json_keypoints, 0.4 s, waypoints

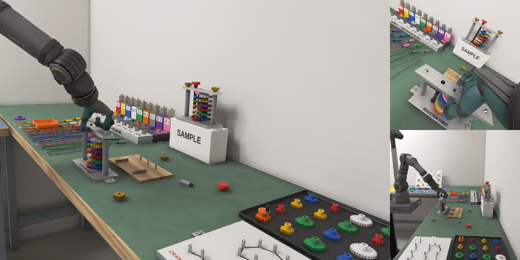R 472 -111 110, -7 32 -94, 100 1 -7, 15, tips 14 20 90, 14 59 91, 5 37 54. Base. Camera 124 -975 333, 61 76 -22, 78 -62 7
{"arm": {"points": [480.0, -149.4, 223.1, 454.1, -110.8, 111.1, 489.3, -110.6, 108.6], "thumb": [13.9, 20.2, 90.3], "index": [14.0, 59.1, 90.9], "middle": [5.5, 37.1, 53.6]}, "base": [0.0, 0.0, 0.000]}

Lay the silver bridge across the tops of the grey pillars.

{"arm": {"points": [479.5, -147.8, 222.5, 461.0, -109.2, 109.9, 481.6, -109.0, 108.4], "thumb": [14.5, 29.9, 87.1], "index": [15.2, 48.9, 87.1], "middle": [5.5, 37.1, 54.2]}, "base": [0.0, 0.2, 0.000]}
